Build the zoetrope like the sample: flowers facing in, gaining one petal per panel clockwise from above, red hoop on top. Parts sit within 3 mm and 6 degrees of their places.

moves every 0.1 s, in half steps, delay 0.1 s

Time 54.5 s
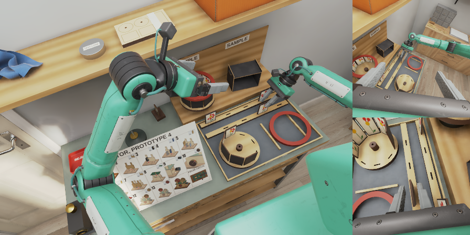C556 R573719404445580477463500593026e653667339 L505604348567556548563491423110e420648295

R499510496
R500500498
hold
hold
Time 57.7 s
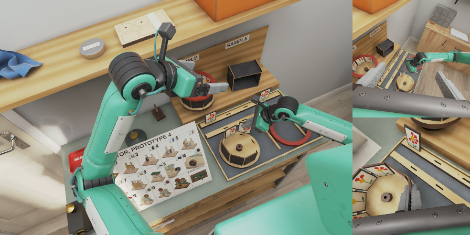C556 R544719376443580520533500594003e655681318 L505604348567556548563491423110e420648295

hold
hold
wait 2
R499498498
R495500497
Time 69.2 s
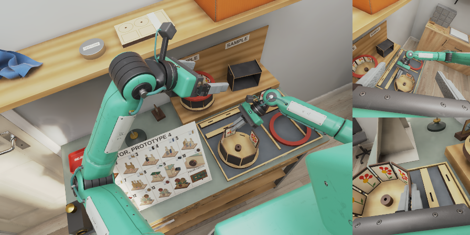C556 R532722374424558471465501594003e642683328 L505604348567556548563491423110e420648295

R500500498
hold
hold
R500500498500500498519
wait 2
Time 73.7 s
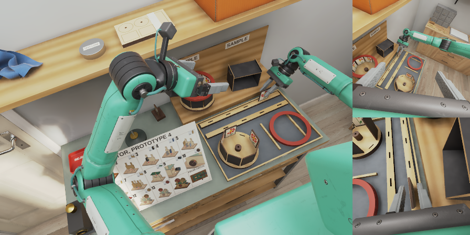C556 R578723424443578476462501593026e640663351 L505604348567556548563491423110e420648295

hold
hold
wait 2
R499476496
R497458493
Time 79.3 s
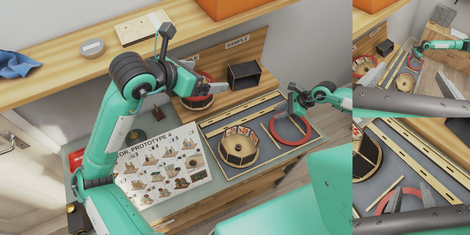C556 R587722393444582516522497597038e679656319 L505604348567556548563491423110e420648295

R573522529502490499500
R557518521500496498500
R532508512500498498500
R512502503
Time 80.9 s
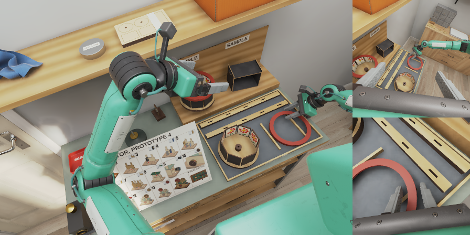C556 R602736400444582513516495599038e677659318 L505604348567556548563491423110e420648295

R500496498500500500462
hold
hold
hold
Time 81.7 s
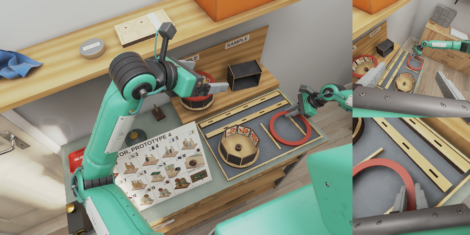C556 R602736400444582513516495599017e677659318 L505604348567556548563491423110e420648295

R491466494
R480430489
R472404487
R463396483
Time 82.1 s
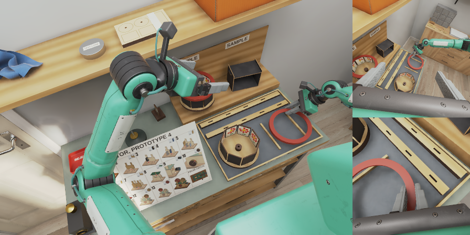C556 R600727399444582513516495599017e680655319 L505604348567556548563491423110e420648295

R442408476498500501500
R421432467
R404464461496500501500
R397486457
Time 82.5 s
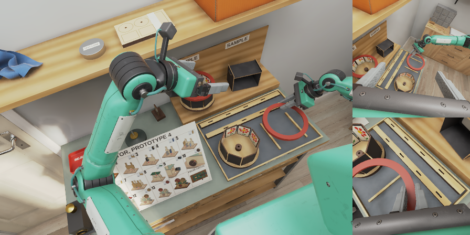C556 R586710394444582513517496599017e682649322 L505604348567556548563491423110e420648295

R391496456498500501500e446564518
R393496457498500501500
R394498455498500501500
R394498455498500501500
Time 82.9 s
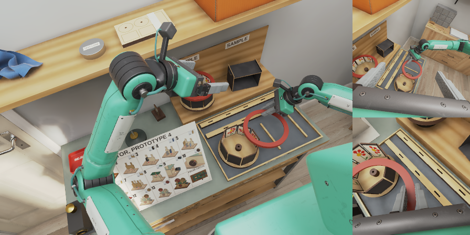C556 R564710386443581511517499599017e672660325 L505604348567556548563491423110e420648295

R400502460498500501500
R412504465
R433506472
R456506479
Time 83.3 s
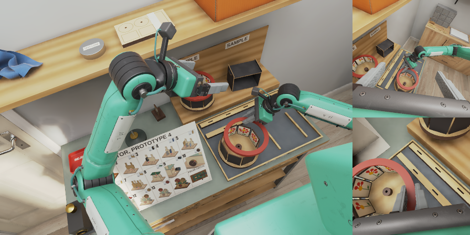C556 R544711378442581510516500599017e658671329 L505604348567556548563491423110e420648295

R478502489
R493500494
hold
hold
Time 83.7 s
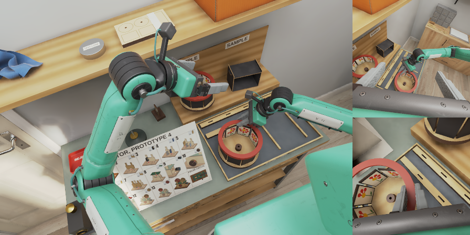C556 R539712376442581510516500599017e653675330 L505604348567556548563491423110e420648295

hold
hold
hold
hold
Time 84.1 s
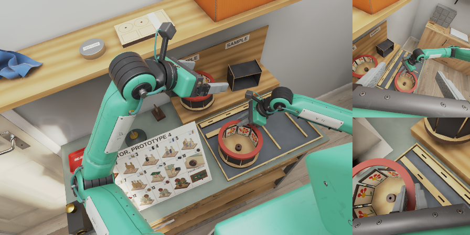C556 R539712376442581510516500599017e653675330 L505604348567556548563491423110e420648295

R502500499
R504506501500500498500
R506508501
R506508501
R504508501
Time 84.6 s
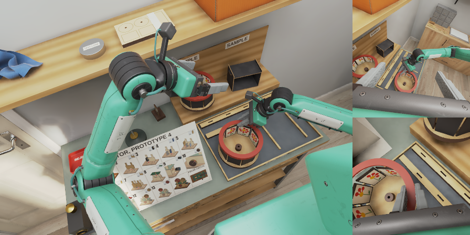C556 R540713377443581510516500599017e654675330 L505604348567556548563491423110e420648295

R500508500
R499510498
R500510498
R500510498
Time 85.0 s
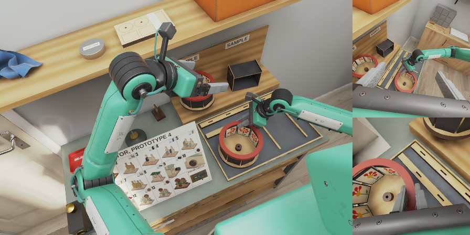C556 R540716377443581510516500599017e654675329 L505604348567556548563491423110e420648295

R500508498
R499506498
hold
hold
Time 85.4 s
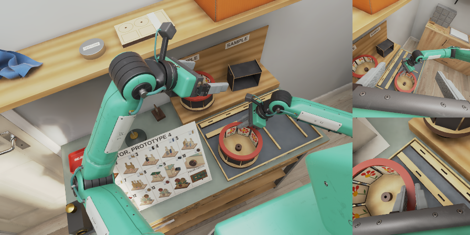C556 R540718377443581510516500599017e653676329 L505604348567556548563491423110e420648295

R501498496
hold
hold
R500498498502500500521
hold
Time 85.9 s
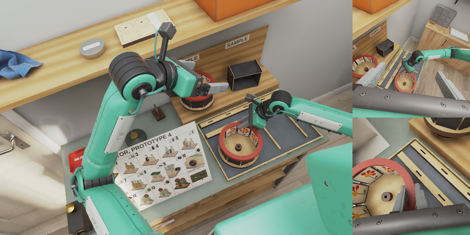C556 R541718377443581510516499599017e653676329 L505604348567556548563491423110e420648295

hold
hold
R500484498 L493516503
R504456499 L481544512
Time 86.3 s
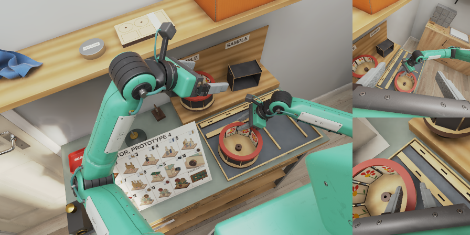C556 R541718377443581510516499599038e654676329 L505604348567556549563491423110e420648295

R524442504 L470572522
R555448509 L463588528
R579462512 L460596530
R591470515 L462598530
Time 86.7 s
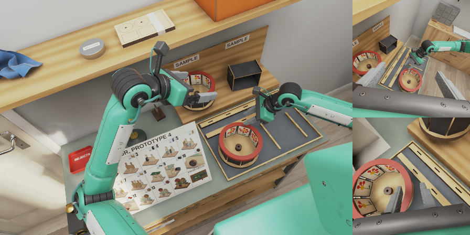C556 R548708379443581511517499599038e659670330 L498621353567556548563491423110e418657285

R593474515 L460596532
R589476515 L457596533e507548444
R579480514 L455596533500498500460
R565482511 L454596530497498503460
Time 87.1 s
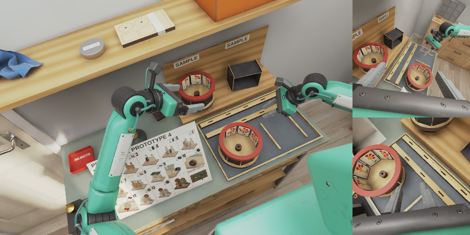C556 R568702382443581511517499599038e674657326 L490642360567556548563491423108e418668272

R544486506 L450596529494500509460
R520494503 L446596530490500516474
R504498499 L444596530487500522500
L439596531482500526500
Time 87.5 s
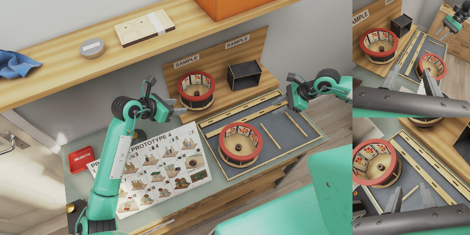C556 R575700384443581510517499599038e681649323 L479663367562564545563492423050e418672265

L434592528479500530500e496484526
L428586528481500530500
L424580527481500530500
L416572528481500530500
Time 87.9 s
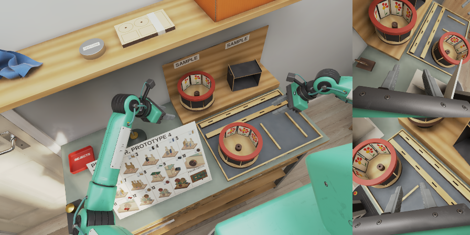C556 R575700384443581510517499599038e681649323 L465682374548581534564494424050e417668269

L404558525479502530500
L394538523479502530500
L389514519481500530500
L386494513481500530500
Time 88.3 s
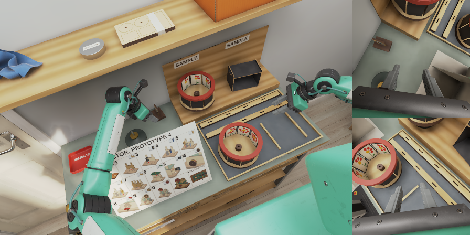C556 R575700384443581510517499599038e681649323 L444694380529594519565496424050e415661277

L387496511481500530500
L392518514481500530500
L421550514484500525500
L462574512489500520500e533506536
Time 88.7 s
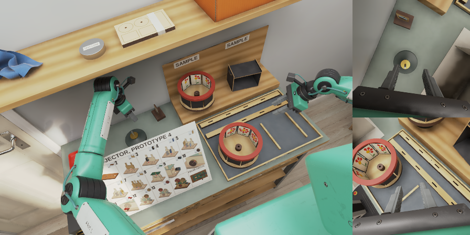C556 R575700384443581511517499599038e681649323 L421696383508600505565499424050e414650286

L496580507493500513500e537522527
L514568503496500507500
L513542499
L507520497
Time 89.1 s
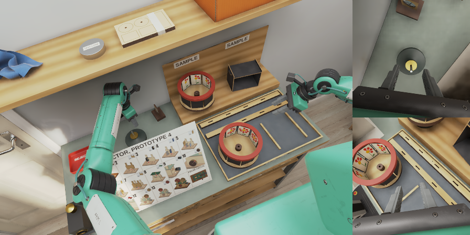C556 R575701384443581510517499599038e681649323 L419711385500600500565500424050e419652291

hold
hold
hold
hold
L535492500
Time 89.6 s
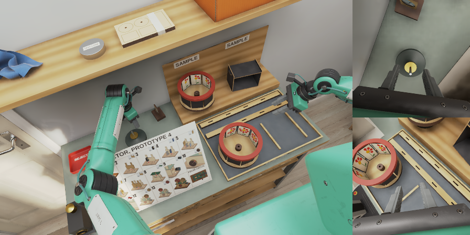C556 R575700384443581510517499599038e681649323 L420712385500600500565500424050e420653291

L569486502
L596482504
R500498498 L604480504
L610480505e537514525
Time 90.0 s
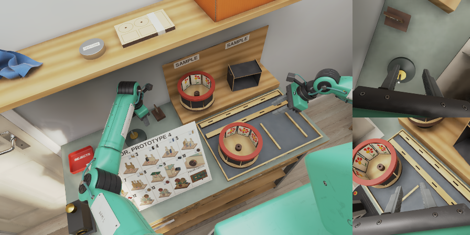C556 R575700384443581510517499599038e681649323 L435710386500600500565500424050e422655292

L610482503e541514528
L609482501e541512528
L607484498498502500500e543510528
L610484497e547510529
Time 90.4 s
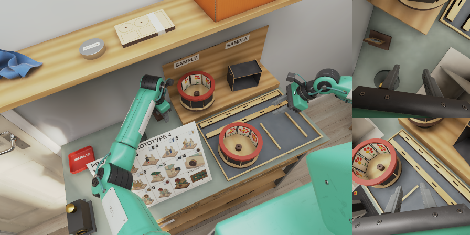C556 R575701384443581510517499599038e681649323 L458706387500600500565501424050e429658297

L609486492e549512528
L609488489
L608490486
L606492484
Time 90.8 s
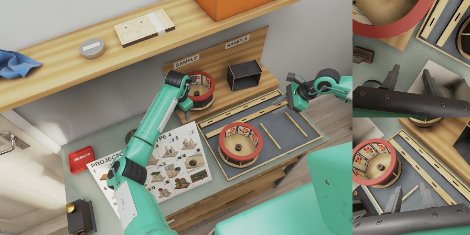C556 R575700384443581510517499599038e681649323 L482704386500600500565500424050e439660302

L605494479
L607498472
L607500465e543504518
L604506459e540504515
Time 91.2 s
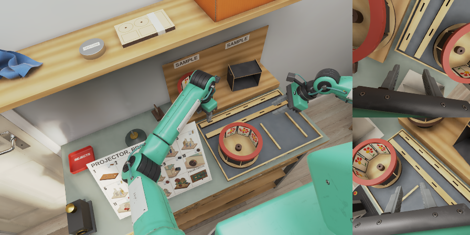C556 R575701384443581510517499599038e681649323 L505703381500600500565500424050e449663306

L597510453e543514508
L593516444e538514505
L587518436e528508504
L573522433
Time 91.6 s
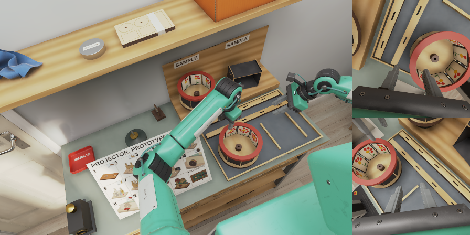C556 R575700384443581510517499599038e681649323 L526706371500600500565501424050e457665308

L561524432
L547522441
L531516456
L514510475
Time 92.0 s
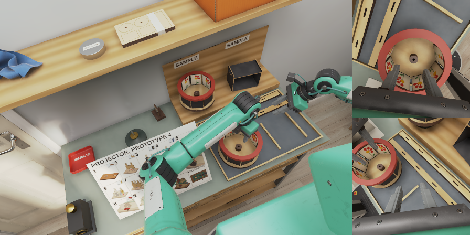C556 R575700384443581510517499599038e681649323 L538711359500600501565500424050e461669306

hold
L499498498
hold
L499502498
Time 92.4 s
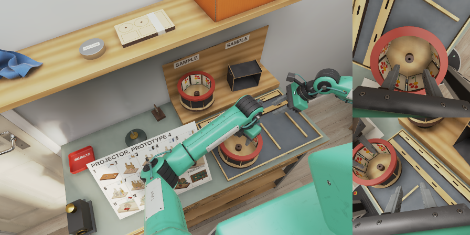C556 R575701384443581510517499599038e681649323 L539712357500600500565500424050e462670305

L496528501
L491558502
L491578502
L494582501500500500500
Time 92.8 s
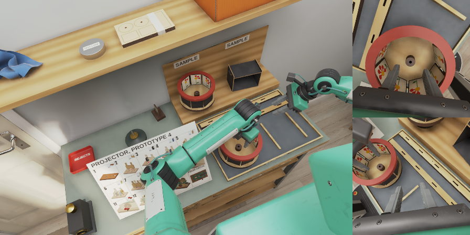C556 R575700384443581510517499599038e681649323 L538720357500600500564500424050e462672304

L498570500e514522483
L501552496
L500528498
L499514498
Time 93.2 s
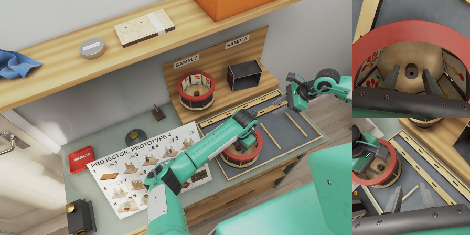C556 R575700384443581510517499599038e681649323 L538734358500600500564500424050e464676301

hold
hold
L499496498500498500460
L499498498500498500460
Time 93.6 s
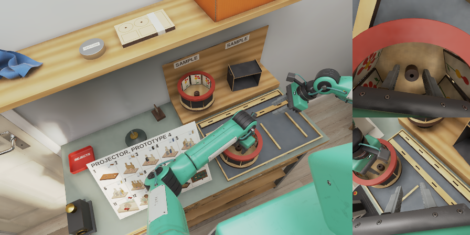C556 R575700384443581510517499599038e681649323 L538735358500600500564500424050e464677300

L500498498500500500460
L499498498500500500490
L499498498500500500490
L499498498500500500490
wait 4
L499484498
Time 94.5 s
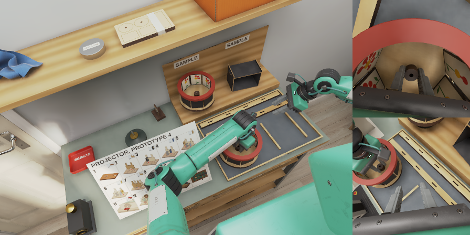C556 R575700384443581510517499599038e681649323 L538735358500600500565500424027e464677300

L499470498
L500452498
L500436498
L500420500
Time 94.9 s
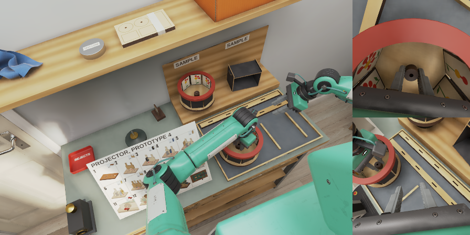C556 R575700384443581510517499599038e681649323 L538728358500600500565500424027e463675301

L499412504
L499408506
L500404510e491450539
L499414512e493446539
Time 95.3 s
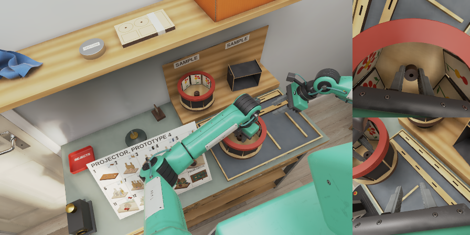C556 R575700384443581510517499599038e681649323 L538710359500600500565500424027e462669306

L498426516500502500500e493444537
L494440517e488442534
L485448521e488452526
L473456527e483458519
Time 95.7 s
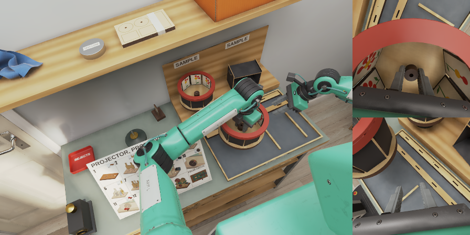C556 R575701384443581510517499599038e681649323 L537696363500600500565500424027e459658314

L462462532e473448518
L447466543e468448515
L435470551
L426476555
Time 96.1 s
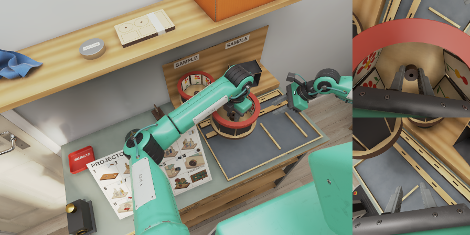C556 R575701384443581510517499599038e681649323 L528689372500600499565500424027e454648317

L419482555
L415488556
L414490554
L413492547502498499500
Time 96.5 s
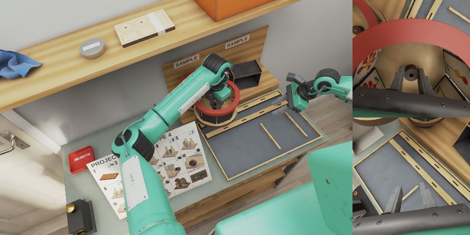C556 R575700384443581510517499599038e681649323 L511687384500600499564499424027e448642317

L411494539
L409494528502500500500
L412494516
L417494503
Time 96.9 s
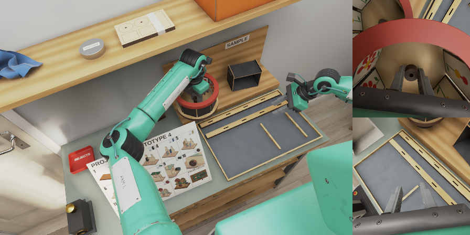C556 R575700384443581510517499599038e681649323 L493687392500600500565500424027e441638315

L420496490
L423496476
L424498464
L423500453e445512452
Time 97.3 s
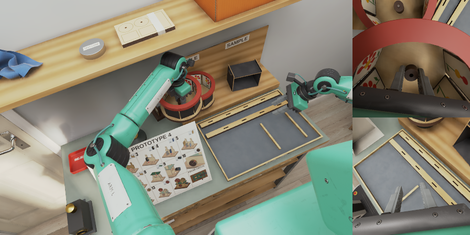C556 R575700384443581510517499599038e681649323 L476687390500600500565500424027e431637310

L420504446
L416510447
L414514455
L411522467
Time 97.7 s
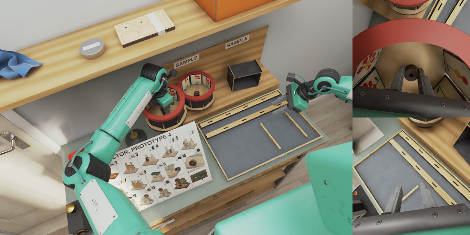C556 R575700384443581510517499599038e681649323 L459689380500600500565500424027e418639298

L409530477
L411536485
L413540494
L419540502
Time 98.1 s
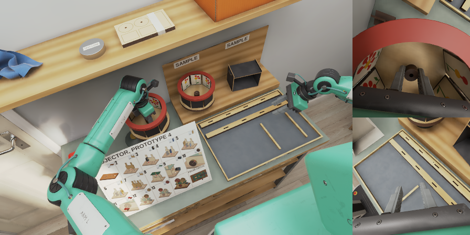C556 R575700384443581510517499599038e681649323 L440697376500600499565499424027e410640288

L427538506
L437536508
L445532506
L452528505
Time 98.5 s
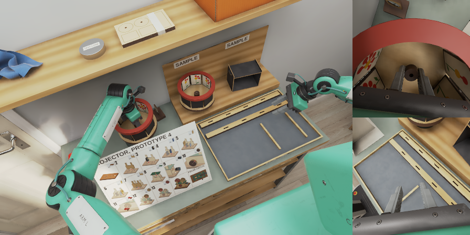C556 R575700384443581510517499599038e681649323 L425706378500600499565499424027e409642286

L458524505
L467522502
L473520500
L482514500502500500500
